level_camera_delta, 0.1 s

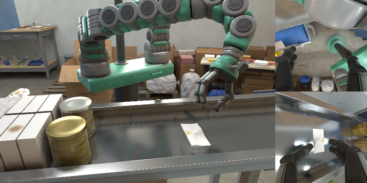R 214 273 535, -44 80 -40, -86 -51 -7, 42, tips 0 -30 146, 12 28 147, -12 29 147. L 294 38 838, 0 100 0, -98 0 18, 126, tips 0 75 145, 12 -74 147, -12 -74 147. Camera 374, -1 40 92, 100 2 0

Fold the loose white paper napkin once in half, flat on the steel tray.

R500474506502500489533t500481500i500519500m500519500 L500500500
